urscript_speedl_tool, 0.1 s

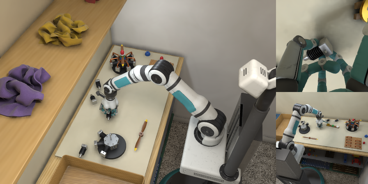R -186 1450 1137, -10 99 0, 99 10 2, 29, tips 0 -25 147, 112 -36 129, 12 18 146, -12 18 146, 20 7 93. Base. Camera 1487, 0 74 67, 100 0 0

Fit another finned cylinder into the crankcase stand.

speedl(in_tool([-0.057, 0.010, -0.092, 0.03, 0.00, 0.00]), a=5)
rq_move(232)
set_thumb([0.000, 0.000, 0.000])
set_index([0.000, 0.000, 0.000])
set_middle([0.000, 0.000, 0.000])
set_ring([0.000, 0.000, 0.000])
set_little([0.000, 0.000, 0.000])
set_base([0.000, 0.000, 0.00])
